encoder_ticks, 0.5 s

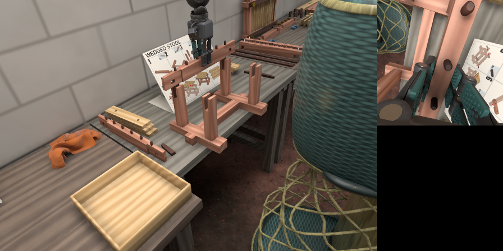R joints 163 8 14 128 -19 -38 -43, 551 -149 1063, 0 -1 -100, 94 -34 0, 26. Torso joints 619. Base. Camera 199 738 1438, 37 -72 -59, -92 -38 -10
3901,2135,2212,3509,1830,1612,1559,26,619,0,0,2048

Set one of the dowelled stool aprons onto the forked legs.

3893,2132,2211,3514,1828,1631,1562,0,619,0,0,2048
